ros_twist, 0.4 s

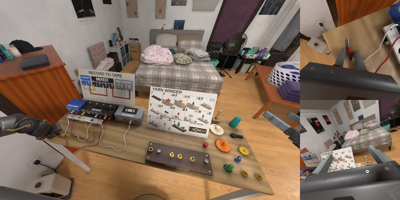R 449 -418 1149, 96 26 -7, 24 -95 -18, 110. L 424 709 797, 33 39 -86, 76 -65 -1, 28. Base. Camera 139 13 1440, 74 11 -66, 15 -99 0

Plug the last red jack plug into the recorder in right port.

right_twist: {linear: {x: 0.000, y: 0.000, z: 0.000}, angular: {x: 0.00, y: 0.00, z: 0.00}}
right_gripper: {position: 0.110}
left_twist: {linear: {x: 0.000, y: 0.000, z: 0.000}, angular: {x: 0.00, y: 0.00, z: 0.00}}
left_gripper: {position: 0.000}
cmd_vel: {linear: {x: 0.000, y: 0.000}, angular: {z: 0.000}}
